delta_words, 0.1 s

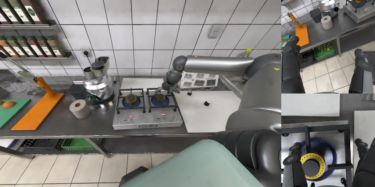R 195 511 535, 3 91 42, 100 -6 5, 126, tips 0 -75 145, 23 102 129, 0 72 147, -23 101 131. L -528 313 -64, 13 51 85, 90 30 -32, 126, tips 0 76 145, 23 -74 147, 0 -74 147, -23 -74 147. Base. Head -24 45. Camera 1473, 0 71 71, 100 0 0

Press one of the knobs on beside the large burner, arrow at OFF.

R up 15 away 1 close 12t500509500i500500500m500492500r500502499 L right 0 B500500500
